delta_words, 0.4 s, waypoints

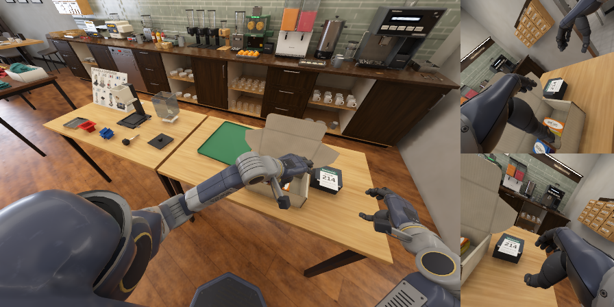R 448 474 235, 1 86 52, 51 -45 73, 63, tips 15 9 124, 21 87 126, 4 87 125, -12 86 122, -27 87 109. L 228 448 318, 35 91 24, -87 41 -29, 96, tips 15 12 123, 21 -106 124, 4 -106 126, -12 -107 122, -28 -104 102. Base. Camera 680, 0 71 70, 100 0 0

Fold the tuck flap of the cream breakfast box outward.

R right 10 up 1 away 36 tipaway 7 cw 5 tipleft 5 close 5t500500500i500498500m500498500r500499500l500500500 L left 9 up 36 away 45 tipaway 4 ccw 15 tipright 8 close 1t500500500i500500500m500500500r500500500l500500500 B500499500
